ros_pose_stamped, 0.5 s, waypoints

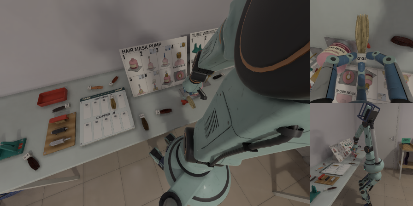R 177 -220 104, 11 -15 -98, 72 70 -2, 20, tips 0 -20 146, 18 11 145, -11 7 143. Base. Camera 27 165 598, 39 -34 -86, -66 -75 0
pose: {position: {x: 0.1772, y: -0.2200, z: 0.1036}, orientation: {x: 0.385, y: 0.918, z: -0.046, w: 0.082}}
gripper: {position: 0.0200}
thumb: {thumb_x: 0.0000, thumb_y: -0.0199, thumb_z: 0.1455}
index: {index_x: 0.0178, index_y: 0.0110, index_z: 0.1455}
middle: {middle_x: -0.0114, middle_y: 0.0068, middle_z: 0.1428}
base: {forward: 0.0000, left: 0.0000, turn_left: 0.000}

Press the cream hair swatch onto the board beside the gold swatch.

pose: {position: {x: 0.3024, y: -0.1329, z: 0.1222}, orientation: {x: 0.403, y: 0.903, z: 0.008, w: 0.150}}
gripper: {position: 0.0056}
thumb: {thumb_x: 0.0000, thumb_y: -0.0010, thumb_z: 0.1356}
index: {index_x: -0.0022, index_y: -0.0090, index_z: 0.1305}
middle: {middle_x: 0.0026, middle_y: -0.0012, middle_z: 0.1348}
